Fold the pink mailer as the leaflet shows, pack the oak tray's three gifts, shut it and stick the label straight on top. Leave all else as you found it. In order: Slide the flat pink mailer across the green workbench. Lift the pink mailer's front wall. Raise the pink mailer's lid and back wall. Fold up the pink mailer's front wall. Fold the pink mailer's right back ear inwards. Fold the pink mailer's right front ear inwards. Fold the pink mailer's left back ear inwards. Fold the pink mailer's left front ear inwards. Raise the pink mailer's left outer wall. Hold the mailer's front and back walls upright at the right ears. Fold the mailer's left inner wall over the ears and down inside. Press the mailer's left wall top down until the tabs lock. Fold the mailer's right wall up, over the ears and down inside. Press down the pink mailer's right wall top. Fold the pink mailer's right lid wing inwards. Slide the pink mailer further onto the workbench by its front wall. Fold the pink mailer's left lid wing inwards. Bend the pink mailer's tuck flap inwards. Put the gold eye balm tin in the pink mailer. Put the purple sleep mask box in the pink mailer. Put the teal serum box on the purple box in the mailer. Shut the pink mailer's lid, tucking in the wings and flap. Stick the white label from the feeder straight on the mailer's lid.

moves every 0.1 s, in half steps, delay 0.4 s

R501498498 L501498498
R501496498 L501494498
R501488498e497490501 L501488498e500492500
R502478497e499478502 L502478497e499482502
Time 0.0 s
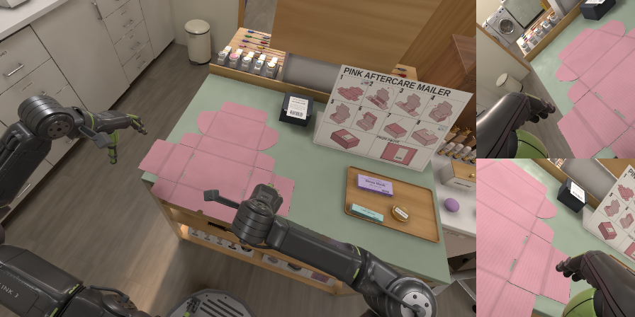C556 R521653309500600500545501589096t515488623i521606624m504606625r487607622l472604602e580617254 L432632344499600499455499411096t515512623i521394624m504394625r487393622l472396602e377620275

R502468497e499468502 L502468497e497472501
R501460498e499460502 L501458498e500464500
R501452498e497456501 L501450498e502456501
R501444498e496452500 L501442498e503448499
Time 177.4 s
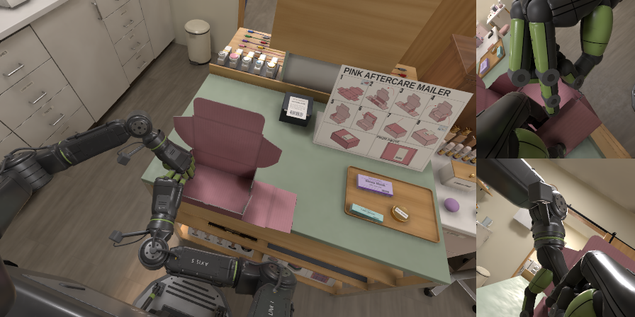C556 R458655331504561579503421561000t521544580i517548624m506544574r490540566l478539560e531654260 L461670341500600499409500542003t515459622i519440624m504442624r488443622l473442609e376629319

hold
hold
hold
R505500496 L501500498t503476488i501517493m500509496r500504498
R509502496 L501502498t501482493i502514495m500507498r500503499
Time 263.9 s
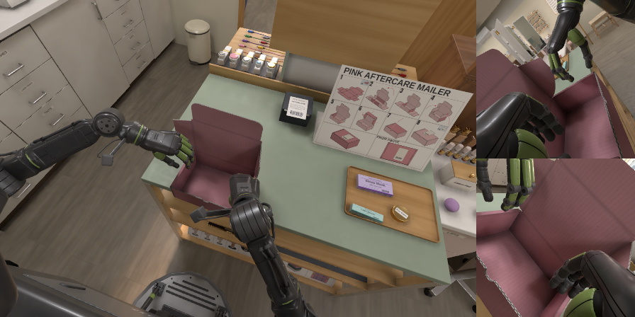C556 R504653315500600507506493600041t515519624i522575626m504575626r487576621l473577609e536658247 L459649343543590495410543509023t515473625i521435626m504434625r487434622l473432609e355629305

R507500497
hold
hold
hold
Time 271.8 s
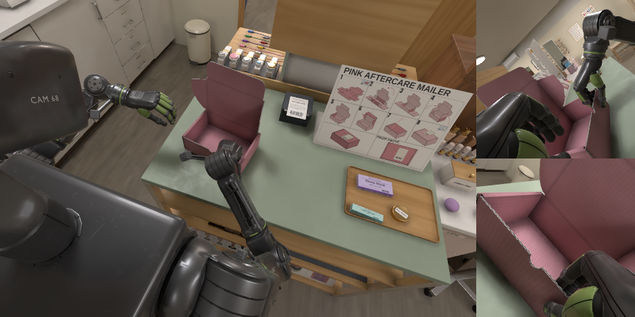C556 R497670358502599511516489598000t516540623i520554625m504550625r488545621l472549609e532661274 L448647381557582493419557510021t515471625i521435626m504435625r487435622l472433609e362646333

L504500580499486490500
L507500613499480487500
L509500621500478486500
L519498616500480488500
L532498610501486491500
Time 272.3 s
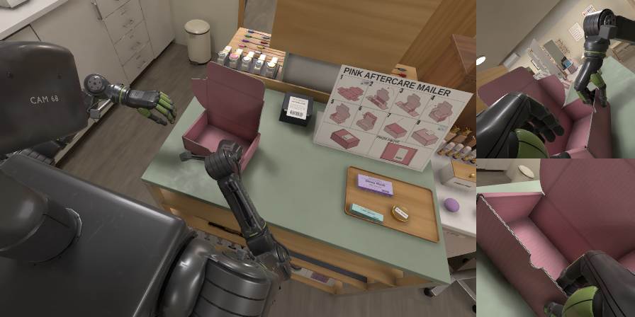C556 R497670358503599511516489598000t516540623i520554625m504550625r488545621l472549609e532661274 L449647386559581495420559508021t515471625i521435626m504435625r487435622l472433609e365646336

L548498589502492494500
L563496561
L569496525502502501500
L568496493502508501500
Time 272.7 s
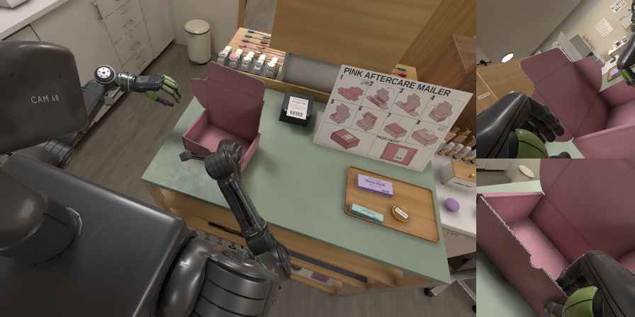C556 R497670358503599511516489598000t516540623i520554625m504550625r488545621l472549609e532661274 L452647412567575502426567496021t515471625i521435626m504435625r487435622l472433609e379642347

L549502474502510501500
L522508464502512501500
L495516459500516500500
L475520458500522500500
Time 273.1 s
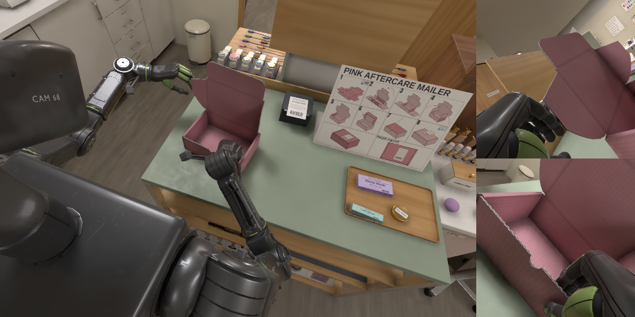C556 R498670358502599511516489598000t516540623i520554625m504550625r488545621l472549609e532661274 L464647423568573502427568496021t515471625i521435626m504435625r487435622l472433609e392637354

L475516453500524500500i500500499
L489508446500522500500
R502510497m500494497 L511500441500510500500
L530494441500490500500i501498501e468542454
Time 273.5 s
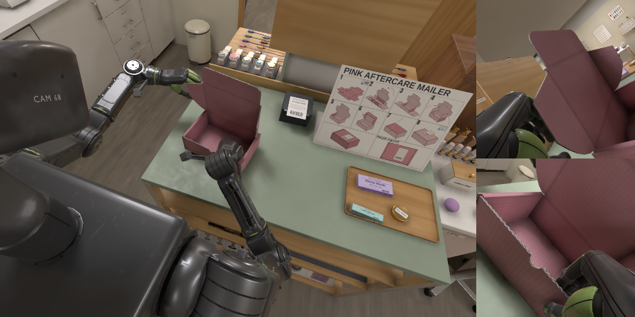C556 R498670358502599511516489598000t516540623i520554625m504550625r488545621l472549609e532662274 L468650415568573495427568504021t515471625i521435626m504435625r487435622l472433609e392639353

L543492442499468502500i502495502
R503510499 L554492444499452502500i502490504
Rt506531486i500486494m501494497 L565498446498450499500i502485505
L563496460501450498500i502487504
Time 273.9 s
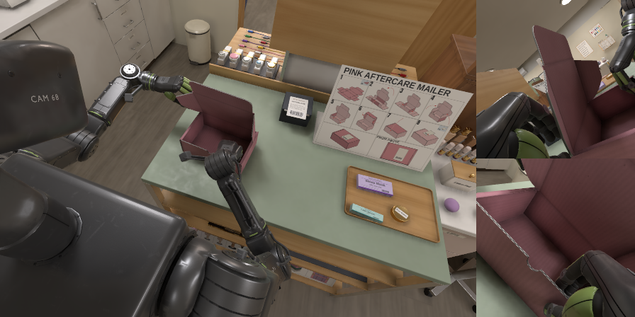C556 R497670357503599510516489598000t515539623i520552624m504549624r488546621l472549609e532661274 L466651405567573489428568512018t515471625i520441623m504435625r487435622l472433609e387644348

Rt503530486i499482492 L557494470501454498500e501528461
L536492480502470497500m500499500e505518477
Rt499528486i497480490 L514490490i501498500
Li500500499m500498500
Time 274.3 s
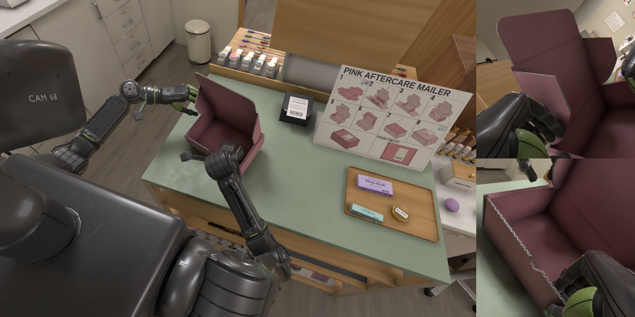C556 R498670357503599511517489598000t517539624i522554625m504548624r489543620l472549609e532661274 L476650396566574512427567486021t515471625i521435626m504436625r487435622l472433609e381654334

Li500501499
Li499502499
Rt498527487i497480491 L498498499i499502499
L470498502500506500500i499503500m500498501
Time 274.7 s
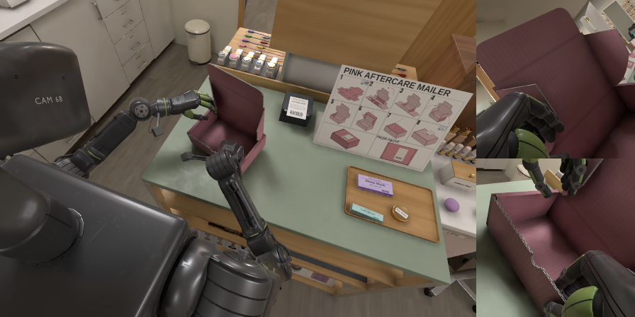C556 R498670358503599511517489598000t517540623i522555626m504548624r489543620l472549609e532662274 L482649393563574524431568474023t515471625i522430627m504436625r487435622l472433609e382656331

L436496507500514500500i499503500
Rt497527487i497479490 L418494510500514500500
L415494510500510500500m500501500
L419498513500506500500
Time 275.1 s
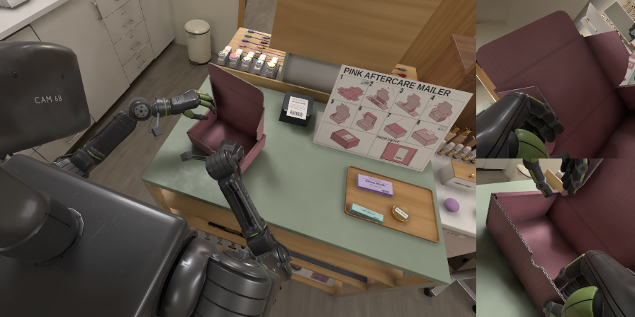C556 R498670358503599511517489598000t518540624i522555626m504548624r489543620l472549609e532662274 L481649393564573523431568475022t515471625i521433625m504436625r487435622l472433609e380655332

L424498516500504500500
L451498510
L482498503
Rt496527486
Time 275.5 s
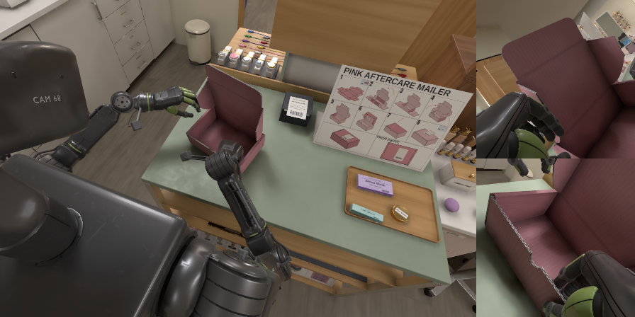C556 R498670358503599511517489598000t517540624i523555625m504548624r489543620l472549609e532662274 L464648396566573518429568481021t515471625i521435626m504435626r487435622l472433609e367651331

hold
hold
hold
Rt495527487i497479490 L503496499
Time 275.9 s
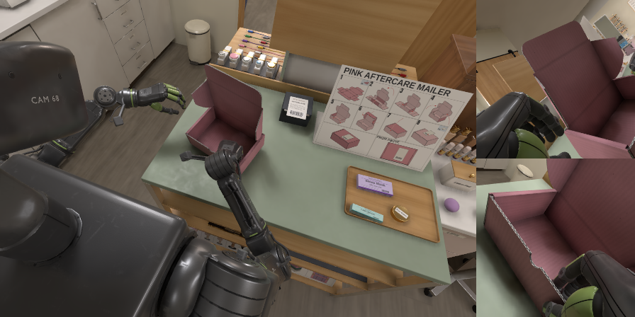C556 R498670358503599511517489598000t517540624i523555625m504548624r489543620l472549609e532662274 L456648398566573517429568482021t515471625i521435626m504435626r487435622l472433609e364650330

hold
L504498498
hold
hold
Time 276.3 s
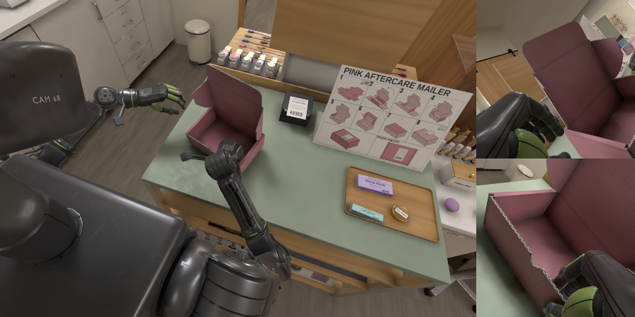C556 R498670358503599511517489598000t517540623i522555625m504548624r489543620l472549609e532662274 L456648398566573517429568482021t515471625i521435626m504435626r487435622l472433609e365650330

hold
R504506498t496526487i501478489 L486494503
R506502502 L471488508
R508500503 L464486508
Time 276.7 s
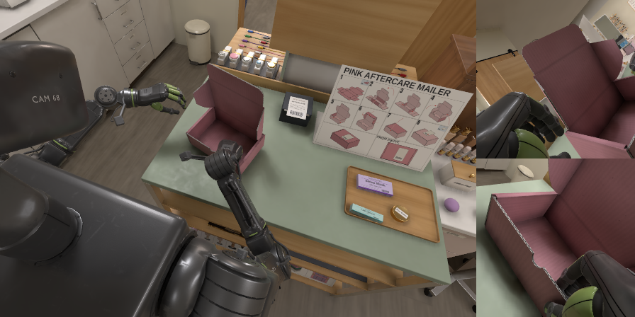C556 R497670358503599511517489598000t515540623i519555625m504549624r489543620l472549609e532662274 L456648398566573517429568481021t515471625i521435626m504435626r487435622l472433609e365650330

R506498502500498500500 L468488506
R504498500500494500500 L482490503
R503496499500490500500t495526488i500479490m501492496r500498499 L494494501
R499496497500488500500 L501496498
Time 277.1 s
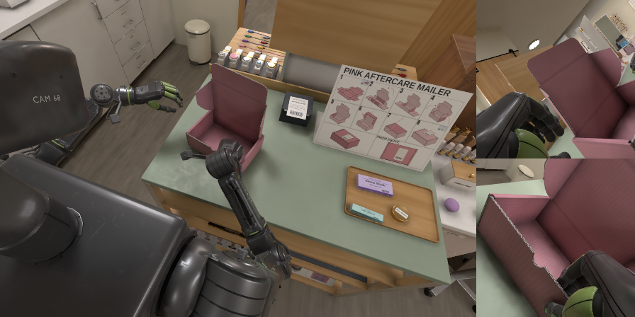C556 R498670359503599510517489598000t515540623i520555625m504549625r489544621l472549609e532661275 L451647399566573517429568481021t515471625i521435626m504435626r487435622l472433609e362649330

R497496498500484500500
R495498497500484500500
R496498495502484501500
R496498495502484501500
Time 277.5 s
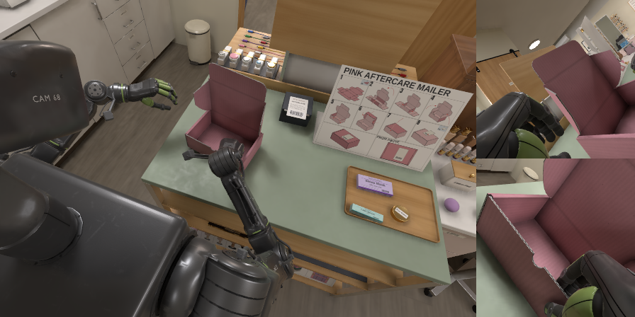C556 R499669359502599510511490599000t514540624i520555625m504549625r488544621l472549609e534660275 L449646400566573517429568481021t515471625i521435626m504435626r487435622l472433609e361648330

R498498496500486500500t495526487r501497498
R499498497500492500500
hold
hold
